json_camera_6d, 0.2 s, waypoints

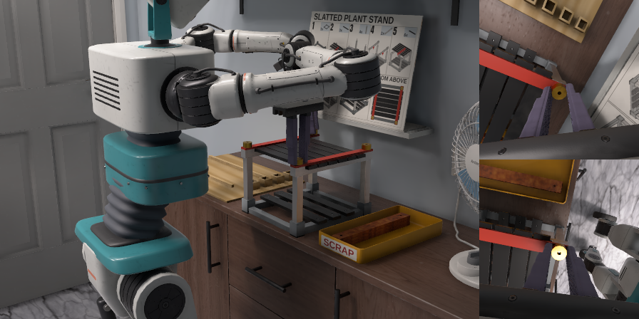R 146 -3 1590, 1 96 28, -79 18 -59, 25. L 219 -94 1893, 16 92 35, 34 -39 86, 26. Base. Camera 642, -2 -96 -27
{"right": {"position": [0.146, -0.003, 1.590], "rotation": [0.619, 0.208, -0.758, -0.786, 0.182, -0.591], "gripper": 0.025}, "left": {"position": [0.219, -0.094, 1.893], "rotation": [-0.928, 0.015, 0.372, 0.337, -0.387, 0.858], "gripper": 0.026}, "base": [0.000, 0.000, 0.000]}

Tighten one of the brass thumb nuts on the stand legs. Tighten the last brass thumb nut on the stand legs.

{"right": {"position": [0.146, -0.003, 1.590], "rotation": [0.288, 0.253, -0.924, -0.958, 0.094, -0.272], "gripper": 0.023}, "left": {"position": [0.220, -0.094, 1.892], "rotation": [-0.695, -0.162, 0.701, 0.703, -0.356, 0.615], "gripper": 0.023}, "base": [0.000, 0.000, 0.000]}
